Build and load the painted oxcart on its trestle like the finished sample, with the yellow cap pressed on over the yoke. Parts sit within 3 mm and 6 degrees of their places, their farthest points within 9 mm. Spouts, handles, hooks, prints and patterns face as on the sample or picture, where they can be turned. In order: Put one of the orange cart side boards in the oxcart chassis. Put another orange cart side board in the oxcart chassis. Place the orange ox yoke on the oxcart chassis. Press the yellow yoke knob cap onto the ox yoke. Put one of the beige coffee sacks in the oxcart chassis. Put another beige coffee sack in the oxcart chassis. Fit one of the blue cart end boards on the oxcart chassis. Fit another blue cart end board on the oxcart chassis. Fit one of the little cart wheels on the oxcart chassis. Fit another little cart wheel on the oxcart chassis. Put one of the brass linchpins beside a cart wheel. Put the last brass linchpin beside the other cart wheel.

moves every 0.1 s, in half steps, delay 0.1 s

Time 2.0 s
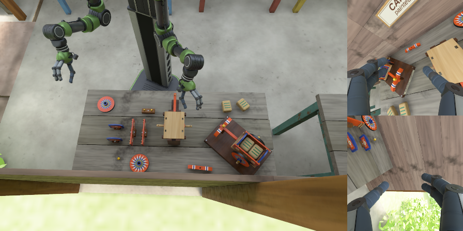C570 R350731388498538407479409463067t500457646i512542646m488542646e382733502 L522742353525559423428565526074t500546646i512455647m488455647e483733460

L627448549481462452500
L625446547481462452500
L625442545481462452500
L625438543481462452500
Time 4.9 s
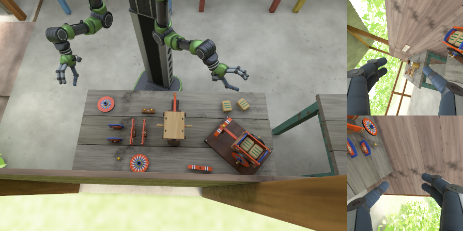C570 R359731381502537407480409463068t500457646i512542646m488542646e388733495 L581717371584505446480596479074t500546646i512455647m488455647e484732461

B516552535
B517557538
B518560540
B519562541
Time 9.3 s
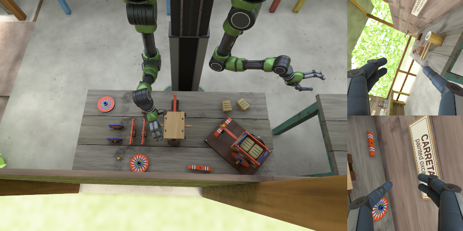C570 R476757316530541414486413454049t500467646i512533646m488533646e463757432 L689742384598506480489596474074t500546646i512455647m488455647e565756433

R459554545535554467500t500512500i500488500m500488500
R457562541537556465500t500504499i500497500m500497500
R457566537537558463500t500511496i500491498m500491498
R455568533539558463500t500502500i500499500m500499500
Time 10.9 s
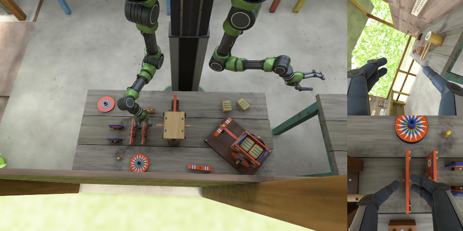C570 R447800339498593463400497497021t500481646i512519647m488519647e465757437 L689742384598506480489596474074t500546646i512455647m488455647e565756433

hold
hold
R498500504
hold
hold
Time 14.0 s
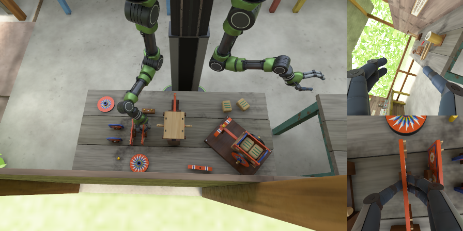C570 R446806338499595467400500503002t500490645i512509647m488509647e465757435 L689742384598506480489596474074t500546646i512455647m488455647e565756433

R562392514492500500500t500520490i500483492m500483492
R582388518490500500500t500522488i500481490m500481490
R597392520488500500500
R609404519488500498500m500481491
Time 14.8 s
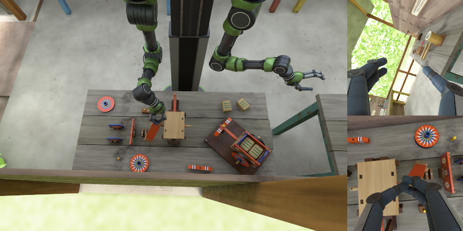C570 R475776342499591459400500504000t500499640i512502643m488502644e465756445 L689742384598506480489596473074t500546646i512455647m488455647e565756433

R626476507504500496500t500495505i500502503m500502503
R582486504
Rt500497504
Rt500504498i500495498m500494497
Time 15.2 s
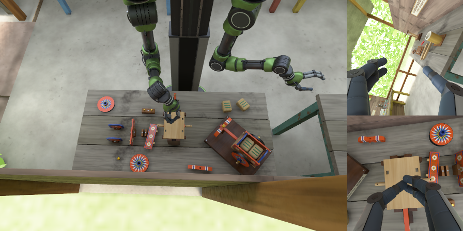C570 R493773343500592461400502504000t500495644i512504646m488504647e461756443 L689742384598506480489596474074t500546646i512455647m488455647e565756433

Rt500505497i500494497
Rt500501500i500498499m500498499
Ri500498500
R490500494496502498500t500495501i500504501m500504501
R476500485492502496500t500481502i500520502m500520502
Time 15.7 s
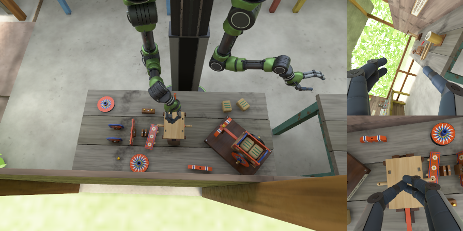C570 R494773343501592461400502504000t500495645i512504646m488504646e461756443 L689742384598506480489596473074t500546646i512455647m488455647e565756433

R455508463488506494500t500470502i500533501m500533501
R433520440484508490500t500469500i500528500m500528500
R416534420492512492500t500478499i500522499m500522499
R406544410506516496500
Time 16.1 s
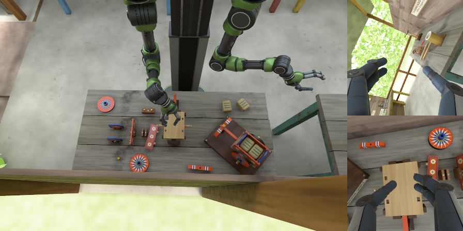C570 R489774337502590456400506506044t500469647i512530648m488530648e462756443 L689742384598506480489596473074t500546646i512455647m488455647e565756433

R402556412522516499500
R400568422536514501500i500503499m500503499
R402584438544512501500
R407598456548512501500
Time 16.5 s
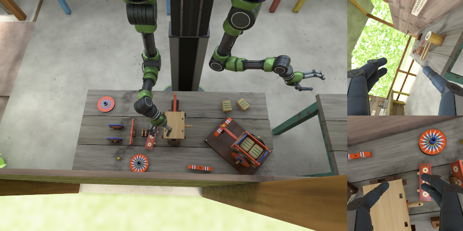C570 R474783324501593463401507514067t500457646i512541647m488541647e463757429 L689742384598506480489596473074t500546646i512455647m488455647e565756433

R415610472546510499500
R426616486542508499500
R442602493534506499500
R460580499524504499500
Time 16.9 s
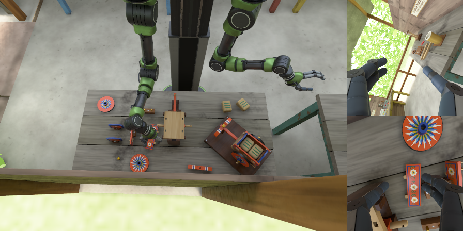C570 R460800318500599488402502521068t500457646i512542646m488542646e459755412 L689742384598506480489596474074t500546646i512455647m488455647e565756433

R476550501514502500500
R488526502
hold
hold
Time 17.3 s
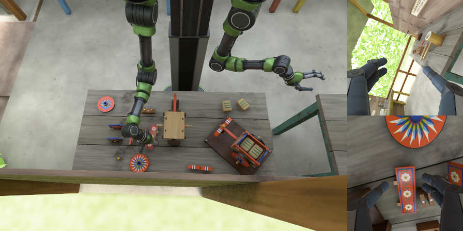C570 R455811317500600499403501523068t500457646i512542646m488542646e457753406 L689742384598506480489596474074t500546646i512455647m488455647e565756433

hold
R500510502502500500500
R500522502
R500534500
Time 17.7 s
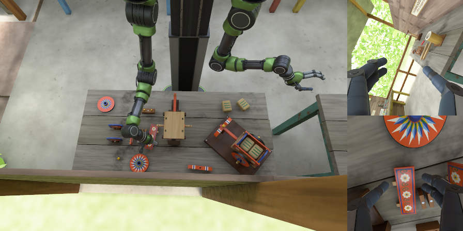C570 R454812318500600500403500523068t500457646i512542646m488542646e457753406 L689742384598506480489596473074t500546646i512455647m488455647e565756433

R500540500
R500540502
R500534502
R500522502
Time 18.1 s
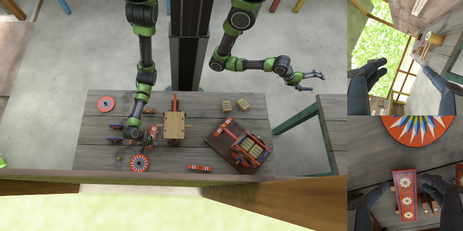C570 R454818318500600501403500523068t500457646i512542646m488542646e457753405 L689742384598506480489596474074t500546646i512455647m488455647e565756433

hold
R500504502
hold
hold
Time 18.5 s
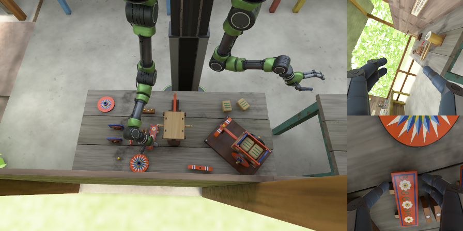C570 R454820317500600501403500523068t500457646i512542646m488542646e457752404 L689742384598506480489596473074t500546646i512455647m488455647e565756433

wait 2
R500504502498500498500
R500508502
R500512502498500496500
R500512500
hold
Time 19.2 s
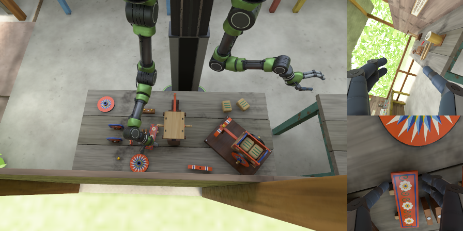C570 R455821318501600500403501523068t500457646i512542646m488542646e457753405 L689742384598506480489596473074t500546646i512455647m488455647e565756433

Ri500500501m500500501
R498508502
Rm500499501
R498508502i500499501m500499501
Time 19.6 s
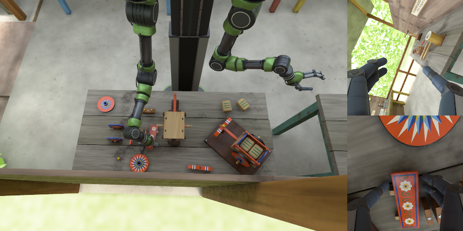C570 R455821318501600500403501523068t500457646i512542646m488542646e457752404 L689742384598506480489596473074t500546646i512455647m488455647e565756433

hold
hold
Rt500508500i500491501m500491501
R500506502t500512500i500488501m500488501
R500504502t500512500i500488500m500488500
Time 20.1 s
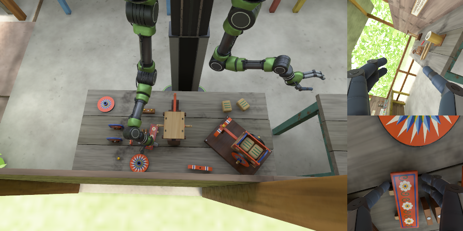C570 R454821318501600500403501523062t500461646i512541647m488541647e457752404 L689742384598506480489596473074t500546646i512455647m488455647e565756433

Rt500505500i500490500m500489500
Rt500501500i500494500m500495500
Rt500503499i500498499m500499499
Rt500507498i500496499m500496499
Rt500510498i500493499m500493499
Ri500492499
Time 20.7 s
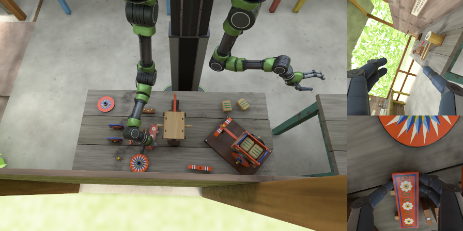C570 R454821317501600500403501523049t500469645i512535646m488535646e457753405 L689742384598506480489596473074t500546646i512455647m488455647e565756433

Ri500491499m500492499
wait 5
R502506502
hold
hold
R502504502
hold
hold
hold
R500490502t500511498i500489499m500489499 Lt500492500i500508500m500508500
R500472502t500512497i500488498 Lt500488500i500512500m500512500
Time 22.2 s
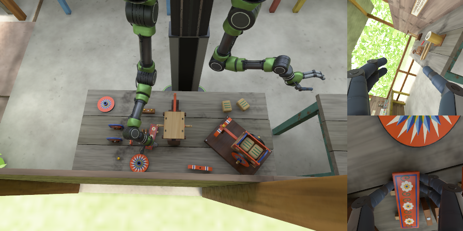C570 R454821317501600500403501523048t500470645i512535646m488535646e457752404 L689742384598506480489596474074t500546646i512455647m488455647e565756433

R502446498498498500500m500489498 Lt500488500i500511500m500511500
R506426488496492504500m500489498 Lt500488500i500512500m500512500
R515412466488478514500 Lt500488500i500512500m500512500
R527404441481462524500 Lt500487500i500513500m500513500
